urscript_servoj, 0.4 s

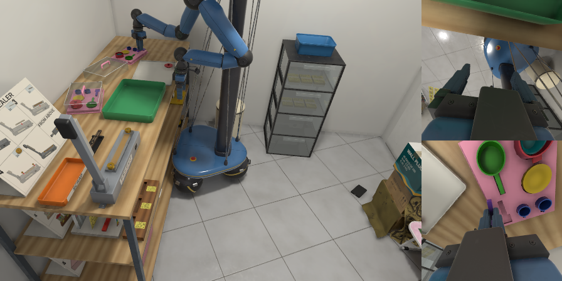R joints 10 18 91 0 -109 -73, 533 -297 65, 0 0 -100, 89 -46 0, 9. L joints 0 -49 143 0 -94 0, 149 216 51, 0 0 -100, 0 -100 0, 94. Torso joints 691. Base. Camera -105 1597 890, 4 -76 -65, -99 -10 6
servoj([0.1794, 0.3156, 1.5821, 0.0029, -1.8988, -1.2757]) # right
rq_move(231) # right
servoj([-0.0008, -0.8580, 2.4979, 0.0003, -1.6398, 0.0008]) # left
rq_move(0) # left
set_torso([0.691])
set_base([0.000, 0.000, 0.0000])

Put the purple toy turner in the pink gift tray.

servoj([0.2364, 0.3745, 1.4960, -0.0037, -1.8685, -1.5501]) # right
rq_move(237) # right
servoj([0.0060, -0.8585, 2.4977, 0.0005, -1.6391, -0.0060]) # left
set_base([0.000, 0.000, 0.0001])
